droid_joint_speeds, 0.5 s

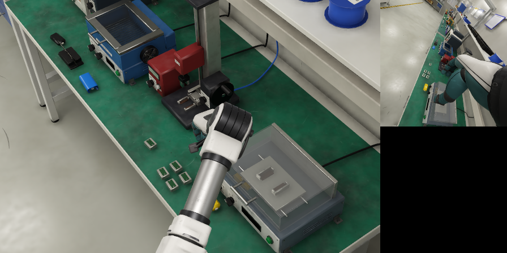R joints -11 -33 -62 86 -5 78 -44, 356 -499 556, 4 -5 -100, 98 -21 5, 66, tips 15 6 124, 24 85 125, 6 89 125, -10 40 66. Camera -471 16 1701, 59 -33 -74, -56 -83 -7

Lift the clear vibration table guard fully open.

[0.39, 0.13, 0.05, 0.66, -0.07, -1.03, 0.37, 0.68, 0.000, 0.024, 0.000, 0.000, -0.021, 0.000, 0.000, -0.028, 0.000, 0.000, 0.000, 0.000]
